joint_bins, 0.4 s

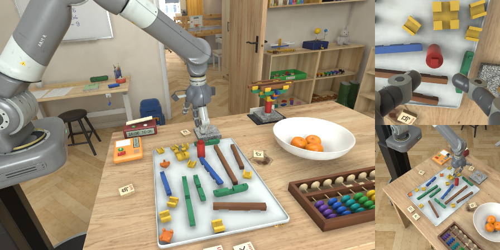R joints 17 35 14 95 -23 59 -96, 640 -55 154, 1 4 -100, 19 98 4, 41, tips 0 -34 176, 30 122 159, 0 30 178, -30 123 158. Torso joints 713. Base. Camera 276 -743 552, 37 81 -45, 89 -44 -7

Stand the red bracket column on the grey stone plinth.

128 130 128 129 128 125 128 71 128 128 128 128 128 128 128 128 128 128 128 128 128 128 128 128
